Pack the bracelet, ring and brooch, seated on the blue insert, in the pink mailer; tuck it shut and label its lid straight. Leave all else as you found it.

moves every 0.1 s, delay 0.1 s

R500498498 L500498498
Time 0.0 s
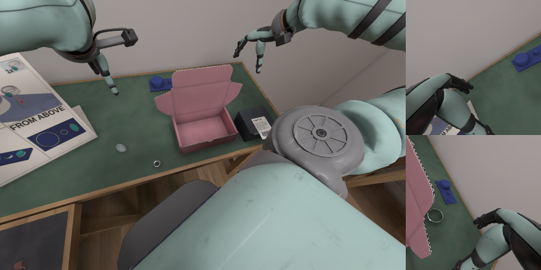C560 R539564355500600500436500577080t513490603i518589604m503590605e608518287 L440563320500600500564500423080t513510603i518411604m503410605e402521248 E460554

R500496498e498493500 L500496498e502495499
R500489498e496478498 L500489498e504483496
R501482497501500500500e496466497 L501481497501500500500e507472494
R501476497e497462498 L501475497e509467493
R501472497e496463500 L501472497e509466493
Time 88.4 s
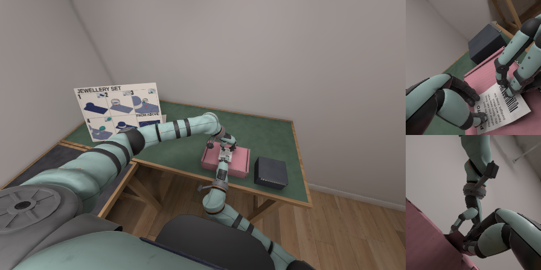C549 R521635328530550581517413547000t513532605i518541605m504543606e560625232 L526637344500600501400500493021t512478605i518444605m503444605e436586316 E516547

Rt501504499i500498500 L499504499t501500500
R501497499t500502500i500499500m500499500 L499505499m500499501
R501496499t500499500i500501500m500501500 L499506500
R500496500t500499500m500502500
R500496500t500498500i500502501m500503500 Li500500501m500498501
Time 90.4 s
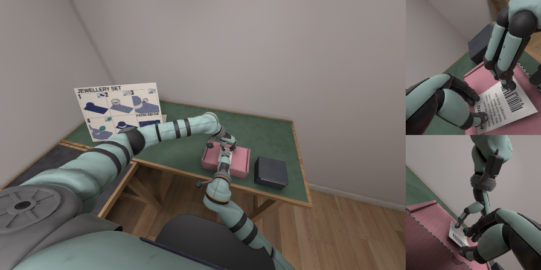C549 R520633324520582554528442577018t513524605i517554605m504554605e554626228 L526637344501600501400501494021t513478605i518444605m504444605e436586316 E516547

hold
R501499501 Lt500498500
R501499502
hold
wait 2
R514491489495495502500t500494500i500506500m500506500e517501491 L499499498
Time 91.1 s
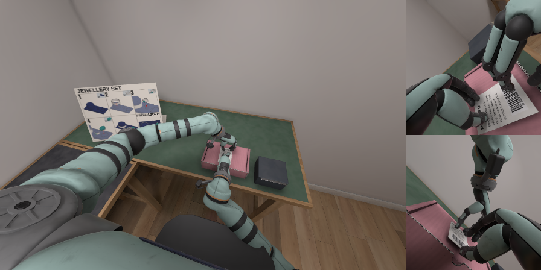C549 R520633325520582554528442577018t513524605i517554605m504554605e554626229 L526637344501600501400501494021t513478605i518444605m504444605e436586316 E516547

R528482478490489503500t500489500i500512500m500512500e532502483 L498492496
R533479475489487503500t500484500i500516500m500516500e535500483 L497492487t500500499i500501500
R535479478489487503500t500483500i500516500m500516500e534497488 L495496478t500501500m500501499
R540480489488487501500e537493499 L495504483m500502498
R545483501488486500500e541488510 L497509493
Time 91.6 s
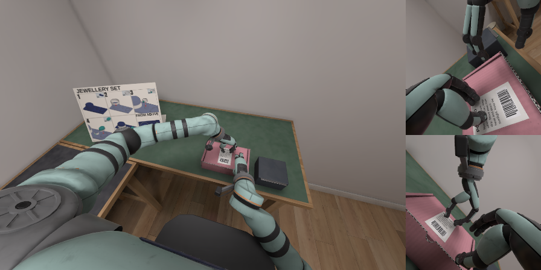C549 R532626315507590543516457589049t513509605i517571605m504571605e568625221 L524635339500600501400500493021t513476604i518444605m503442607e432585315 E516547

R549484510488487500500e545484517 L499508498
R551485513488487500500e548478520 L500503500
R552485514488487500500e550473519 L499497498
R548485512490488501500 L498491495i500499500
R529489506494493501500 L495491486
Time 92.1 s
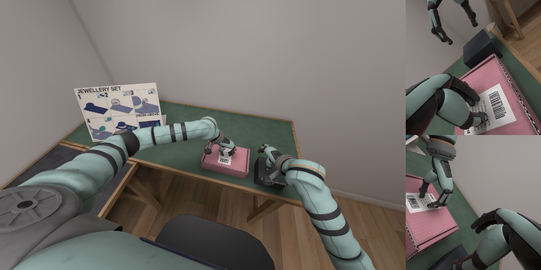C549 R559618319499597522491478597061t513502605i517576605m504576605e593615230 L523637337500600500400500493020t513477605i518444605m503444605e431587314 E516547

R508494501 L493497478
L493505483
L496509492
R499499499 L499507498
L500504500
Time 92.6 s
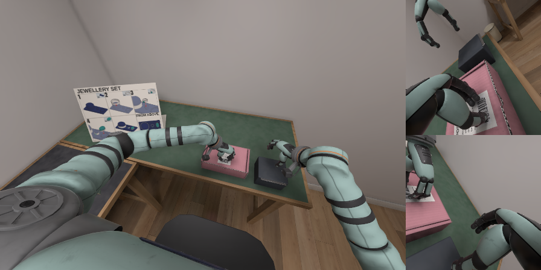C549 R567616321497599517486483597061t513502605i517576605m504576605e600610232 L521637330500600501400500493021t513477605i518444605m503444605e428588313 E516547

hold
hold
Lm500499501
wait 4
R499499499 Lt499499500
Li500499501m500498502
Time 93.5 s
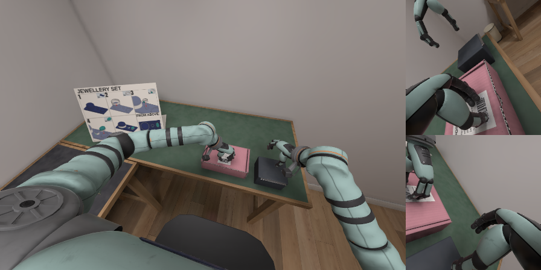C549 R567616321497599517486483597061t513502605i517576605m504576605e600610232 L521637331500600500400500493021t513478605i518444605m503445605e428588313 E516547

R499499500
hold
Lm500497501
L499496500t499498499i500498500
L499483500i500497500m500496501
L490473502500497499500t500499500i500499500m500499500
L473474505500492497500t501501501m500501500
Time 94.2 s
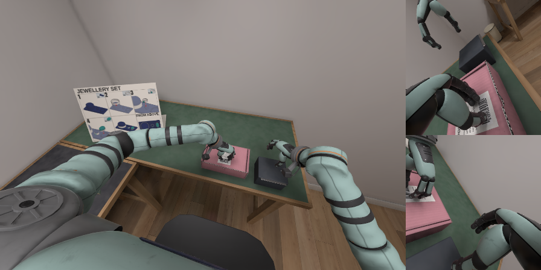C549 R566616321497599517486483597061t513502605i517576605m504576605e600610232 L521634330500600500400500493021t512477604i518443606m503442606e427586314 E516547

L458479507501489496500i500501499m500502499e457494489
L450482509501487495500
L447484511501485494500i500501500
L447484512501485494500
L448484512501485495500
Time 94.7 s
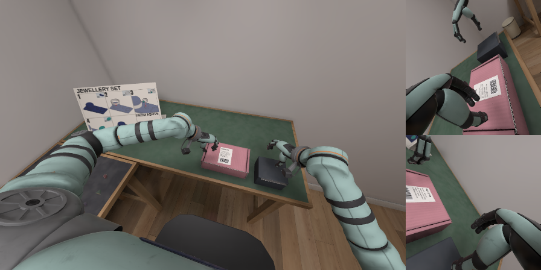C549 R566615321497599517486483597061t513502605i517576605m504576605e600610232 L500623335508600503404509472021t513478605i518444605m504444605e404581307 E516547

L448485511501485495500
L461488508501489496500
L482494503501495498500
L496498500
L500499500
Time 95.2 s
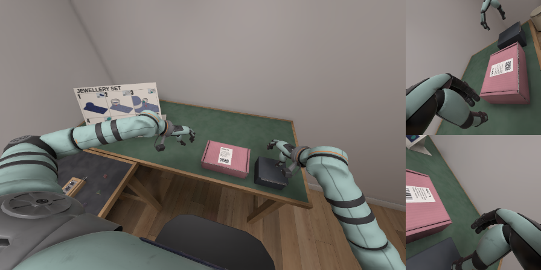C549 R567615321497599517486483597061t513502605i517576605m504576605e601610232 L479617340515598508413517453021t513478605i518444605m503444605e386572295 E516547

hold
hold
hold
hold
hold
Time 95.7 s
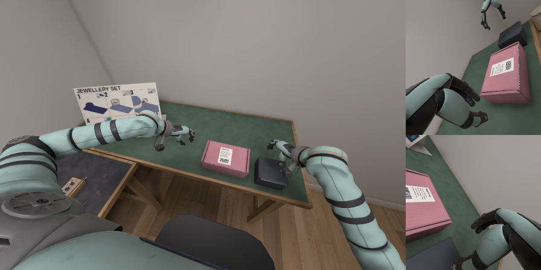C549 R566616321497599517486483597061t513502605i517576605m504576605e600610232 L478617340515599508414517453021t513478605i518444605m503444605e385572295 E516547

hold
hold
hold
hold
hold
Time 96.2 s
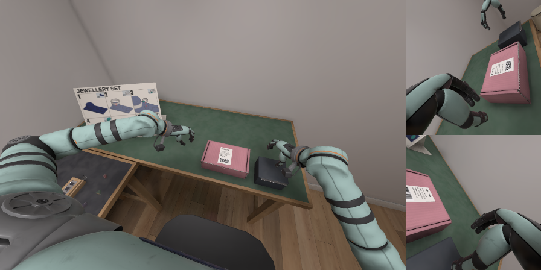C549 R566616321497599517486483597061t513502605i517576605m504576605e600610232 L478617340515599508414517453021t513478605i518444605m503444605e385572295 E516547

hold
hold
hold
hold
hold
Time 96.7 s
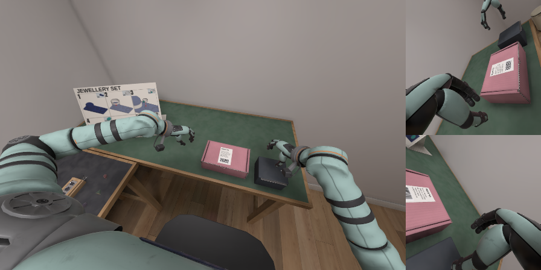C549 R566616321497599517486483597061t513502605i517576605m504576605e600610232 L478617340515599508414517453021t513478605i518444605m503444605e385572295 E516547

done
